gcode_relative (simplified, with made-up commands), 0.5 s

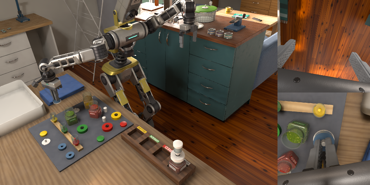R 152 -625 160, 0 -1 -100, -95 -31 0, 9. L 475 141 332, 0 0 -100, 0 100 0, 110. Base. Camera 1327 -933 894, -66 51 -56, 65 76 -8

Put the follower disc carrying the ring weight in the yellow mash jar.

T1 G91 G1 X13.3 Y127.4 Z-1.4 A0.0 B-0.4 C0.5 S6.2
